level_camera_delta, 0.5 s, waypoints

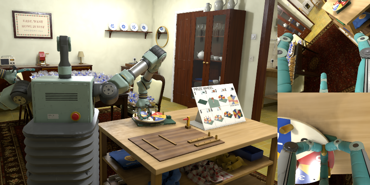R 35 521 1605, -1 100 0, -100 -1 2, 9, tips 0 -13 132, 12 6 132, -10 7 132. L -718 275 1608, 82 35 46, 41 21 -89, 142, tips 0 82 147, 71 -41 147, -71 -41 147. Base. Camera 572, 0 20 98, 100 -2 0

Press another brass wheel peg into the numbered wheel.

R516450491500500500513t500494501i504503500m493503500 L499500500 B500500500
